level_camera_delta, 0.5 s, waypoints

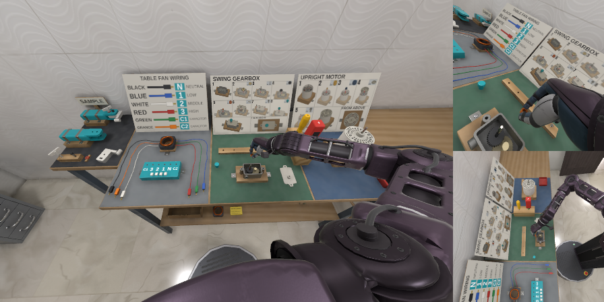R 110 520 388, -26 96 -2, -36 -8 93, 1, tips 13 29 105, 13 49 106, 5 37 56, -8 35 50, -18 34 45. Base. Head -17 52. Camera 1450, 0 79 61, 100 0 0

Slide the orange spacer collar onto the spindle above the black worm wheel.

R496502476499492500499t500507498i501493498m500500499r500501500l501500500 B500500500
